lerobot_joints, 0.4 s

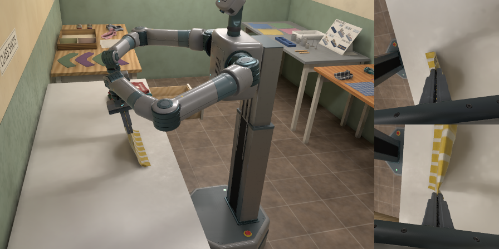R joints 86 37 -92 98 97 -90 -29, 571 -185 983, -21 3 -98, 98 1 -21, 3. L joints 78 29 -80 97 91 -98 -22, 569 116 982, -20 -3 -98, 98 0 -20, 3. Torso joints 776. Base. Camera 679 1534 1805, -23 -84 -49, -97 24 4
{"right_j1.pos": 85.8, "right_j2.pos": 37.1, "right_j3.pos": -91.9, "right_j4.pos": 98.3, "right_j5.pos": 97.4, "right_j6.pos": -90.3, "right_j7.pos": -29.1, "right_grip.pos": 2, "left_j1.pos": 77.9, "left_j2.pos": 29.2, "left_j3.pos": -80.2, "left_j4.pos": 97.2, "left_j5.pos": 91.3, "left_j6.pos": -97.6, "left_j7.pos": -22.1, "left_grip.pos": 2, "t1.pos": 775.7, "forward.pos": 0.0, "left.pos": 0.0, "turn_left.pos": 0.0}

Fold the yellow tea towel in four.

{"right_j1.pos": 89.7, "right_j2.pos": 41.0, "right_j3.pos": -90.1, "right_j4.pos": 109.9, "right_j5.pos": 102.5, "right_j6.pos": -92.5, "right_j7.pos": -21.0, "right_grip.pos": 0, "left_j1.pos": 80.6, "left_j2.pos": 32.0, "left_j3.pos": -77.9, "left_j4.pos": 108.7, "left_j5.pos": 97.3, "left_j6.pos": -100.0, "left_j7.pos": -12.4, "left_grip.pos": 5, "t1.pos": 774.4, "forward.pos": -0.2, "left.pos": 0.0, "turn_left.pos": 0.0}
